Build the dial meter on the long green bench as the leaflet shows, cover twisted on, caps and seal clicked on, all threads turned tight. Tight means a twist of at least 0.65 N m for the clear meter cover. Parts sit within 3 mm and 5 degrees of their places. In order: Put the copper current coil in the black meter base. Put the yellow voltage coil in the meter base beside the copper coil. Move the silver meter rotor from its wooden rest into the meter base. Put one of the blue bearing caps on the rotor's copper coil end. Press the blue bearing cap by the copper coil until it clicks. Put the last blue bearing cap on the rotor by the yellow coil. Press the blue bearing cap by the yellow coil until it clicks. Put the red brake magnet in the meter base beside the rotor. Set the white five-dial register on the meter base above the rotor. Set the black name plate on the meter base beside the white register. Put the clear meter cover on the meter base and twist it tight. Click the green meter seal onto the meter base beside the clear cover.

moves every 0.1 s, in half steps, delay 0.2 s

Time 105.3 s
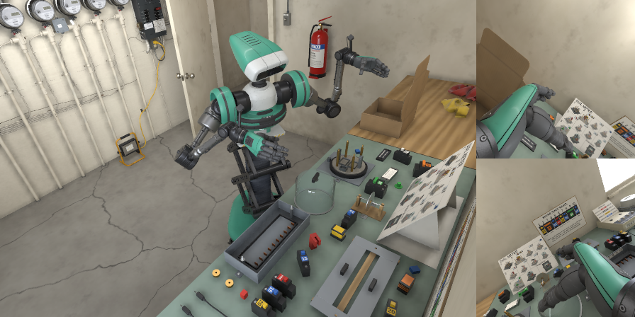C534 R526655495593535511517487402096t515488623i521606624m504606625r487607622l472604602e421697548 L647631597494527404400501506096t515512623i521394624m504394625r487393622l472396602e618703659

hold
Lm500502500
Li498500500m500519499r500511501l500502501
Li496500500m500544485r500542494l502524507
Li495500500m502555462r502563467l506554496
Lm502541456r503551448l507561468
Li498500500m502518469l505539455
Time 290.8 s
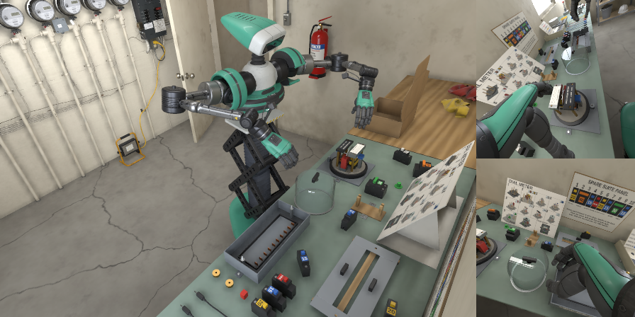C534 R534665487526593524570499428029t515525624i521570625m504569625r488568621l472573609e428612528 L622675568479598502513501599096t515524616i521382617m504382618r487381614l472385594e627640673

R596526521471478524500t500501500i500499500m500499500 L561482577496440534500
R588526521472480519500t500504499i500497499m500498500e617452489 L565482585493438537500
R566522514479486514500t499494502i500502501m500501501e583486487 L563486585488438536500
R541518506485492508500t500495501e551500489 L558490584484436533500
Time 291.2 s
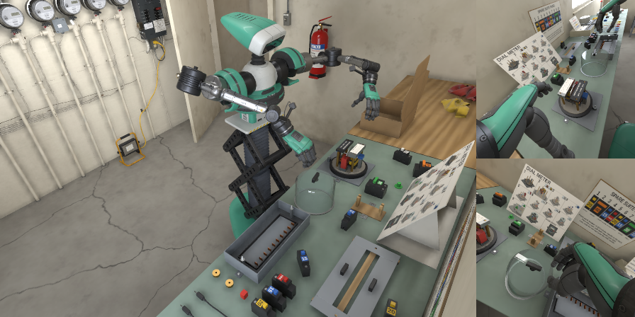C534 R550670489508599511579500438019t516532623i521566625m504566625r488568621l472570610e451594524 L631671580461592491479501598096t515524616i521382617m504382618r487381614l472385594e622636688

R521510501491496504500e527502493 L553494577483440529500
L544498569484446525500e438470557
L537500555486458520500
L524502539489472513500
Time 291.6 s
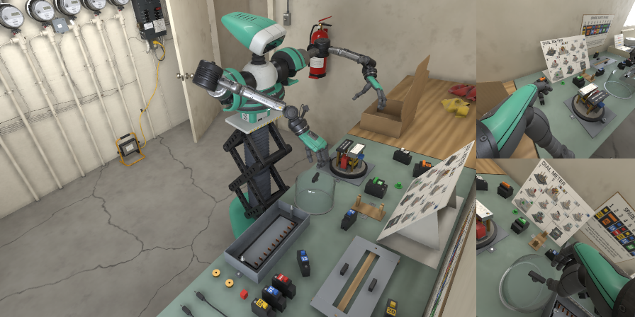C534 R560674491500600500583500444026t515527624i521568626m504567626r488568621l472570610e464592522 L644669596451579462439500579096t515524616i521382617m504382618r487381614l472385594e609626705

L514502523494484508500
L506502509
hold
hold
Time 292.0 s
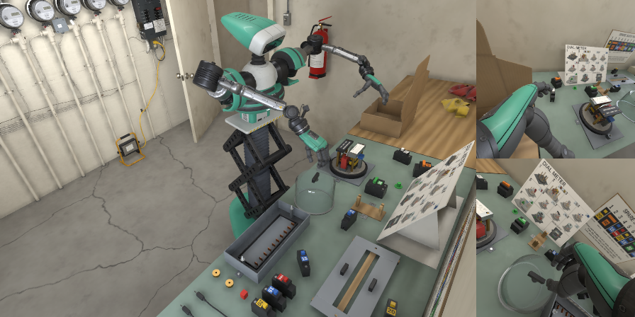C534 R560673491500600499583500445026t515526624i521568626m504567626r488568621l472570610e464593522 L650669604454570445423499563096t515524616i521382617m504382618r487381614l472385594e601624712

hold
R500500500
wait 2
R500508502
R503518503e504512491
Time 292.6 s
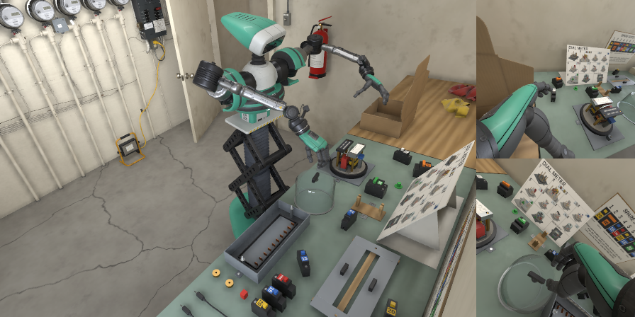C534 R560674491500600499583500444026t515526624i521568626m504567626r488568621l472570610e464593522 L650669604454570445422498563096t515524616i521382617m504382618r487381614l472385594e601624712

R506532509e506524484
R509544510e507532480
R509556512e514534480
R509556512e518528483
